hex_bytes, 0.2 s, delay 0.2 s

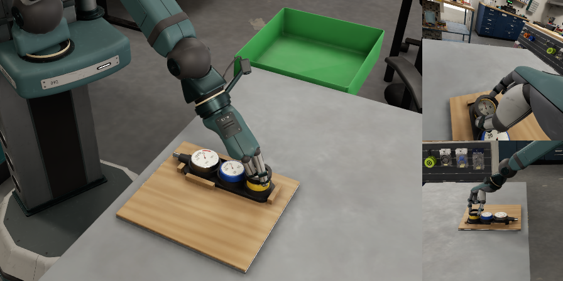R 88 662 734, 37 92 11, 30 0 -95, 30, tips 16 14 125, 15 73 125, 6 45 63. Camera 726, 0 63 78, 100 0 0

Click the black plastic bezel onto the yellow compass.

7FB7FF80D800800800D82800800800800800800800800800
